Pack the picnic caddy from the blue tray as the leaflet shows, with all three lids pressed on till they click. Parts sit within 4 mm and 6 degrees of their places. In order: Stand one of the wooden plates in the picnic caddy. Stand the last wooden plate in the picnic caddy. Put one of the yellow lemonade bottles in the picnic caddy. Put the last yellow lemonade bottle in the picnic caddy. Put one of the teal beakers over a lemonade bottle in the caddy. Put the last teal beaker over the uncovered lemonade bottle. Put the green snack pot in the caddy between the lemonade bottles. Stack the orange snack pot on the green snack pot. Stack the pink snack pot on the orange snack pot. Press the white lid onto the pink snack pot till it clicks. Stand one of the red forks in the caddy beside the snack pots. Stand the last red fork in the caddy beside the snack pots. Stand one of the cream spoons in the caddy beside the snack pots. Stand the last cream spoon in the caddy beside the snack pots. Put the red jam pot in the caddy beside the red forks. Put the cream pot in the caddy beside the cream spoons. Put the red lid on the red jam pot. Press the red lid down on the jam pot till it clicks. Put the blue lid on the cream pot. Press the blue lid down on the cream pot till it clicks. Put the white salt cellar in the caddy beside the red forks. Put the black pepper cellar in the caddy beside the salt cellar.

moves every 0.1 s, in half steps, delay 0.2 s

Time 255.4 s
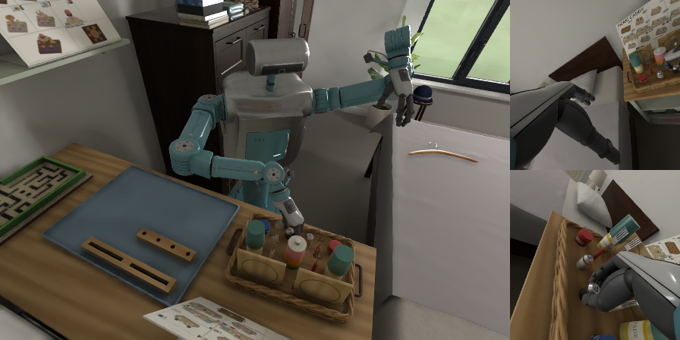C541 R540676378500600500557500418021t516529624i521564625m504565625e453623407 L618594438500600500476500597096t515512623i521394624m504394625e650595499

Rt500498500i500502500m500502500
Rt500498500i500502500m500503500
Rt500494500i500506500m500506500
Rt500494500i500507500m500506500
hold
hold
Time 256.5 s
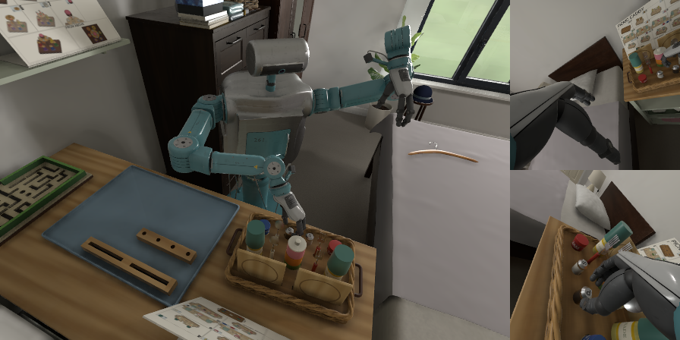C541 R540665378500600500557500418039t516520624i521574625m504574625e453617407 L618594438500600500476500597096t515512623i521394624m504394625e650595499

R498390499t500497500i500503500m500503500e506438506
R497398501t499491500i500509500m500508500e506446508
R492414504t500486500i500513500m500513500e501456509
R482438509t500483500i500516500m500516500
R470460514t500487500i500512500m500513500
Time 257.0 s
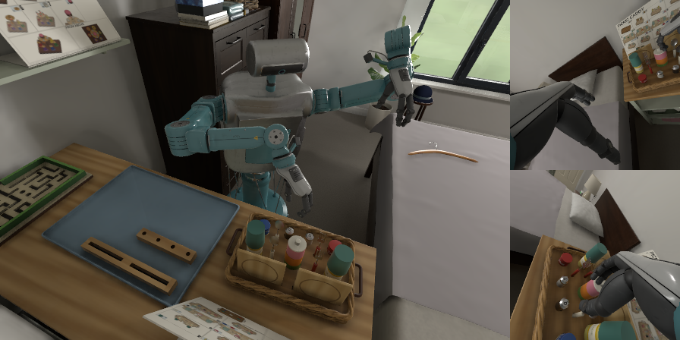C541 R540638378500600500557500418054t515512624i521582625m504582625e454603409 L618594438500600500476500597096t515512623i521394624m504394625e650595499

R448472524i500507500
R429472532
R418470539
R418470539
R431474533
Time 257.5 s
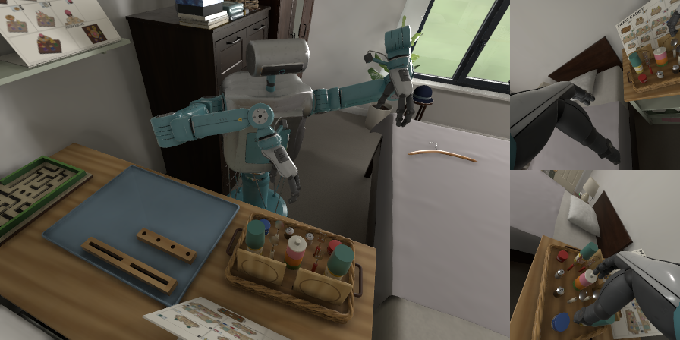C541 R525628385501600499557499418080t515499624i521594626m504594625e440600413 L617594438500600500477500597096t515512623i521394624m504394625e650595499

R450482526
R472492514
hold
hold
hold
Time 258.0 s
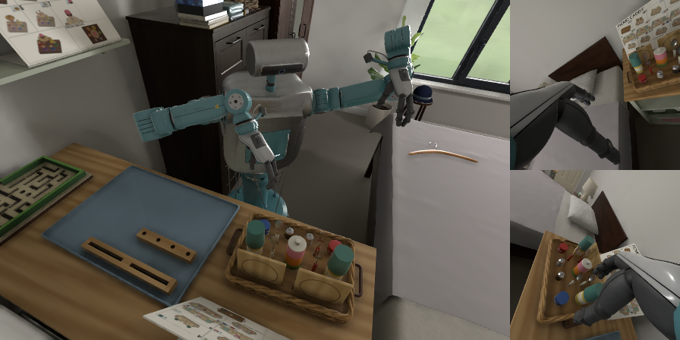C541 R513624391501600500557499418080t515499624i521594626m504594625e430600417 L618594438500600500476500597096t515512623i521394624m504394625e650595499

hold
hold
hold
hold
hold
